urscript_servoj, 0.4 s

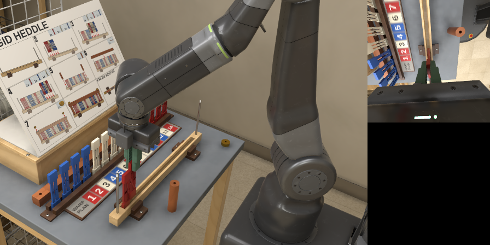R joints -32 24 107 0 50 -58, 408 142 153, 0 0 -100, -100 0 0, 7. Torso joints 503. Base. Camera -11 744 801, 36 -73 -58, -86 -50 9
servoj([-0.5604, 0.4113, 1.8591, -0.0002, 0.8707, -1.0054])
rq_move(239)
set_torso([0.503])
set_base([0.000, 0.000, 0.0000])

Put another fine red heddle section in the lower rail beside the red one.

servoj([-0.5558, 0.4129, 1.8587, 0.0002, 0.8703, -1.0105])
rq_move(255)
set_base([0.000, 0.000, -0.0004])
